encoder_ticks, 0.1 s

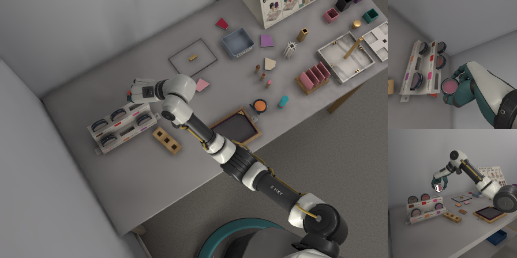R joints 59 16 78 24 -83 -41, 700 -343 165, 31 -25 -92, 82 55 13, 33, tips 16 14 124, 15 79 125, 6 45 63, -10 43 56, -22 41 51. Torso joints 267. Base. Camera 353 47 1485, 10 -27 -96, -90 -44 3
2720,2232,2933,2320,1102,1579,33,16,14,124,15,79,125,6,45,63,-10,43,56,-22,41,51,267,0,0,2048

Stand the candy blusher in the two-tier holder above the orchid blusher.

2708,2231,2958,2356,1091,1470,17,16,29,122,17,64,123,6,45,63,-10,43,56,-22,41,51,267,0,0,2048
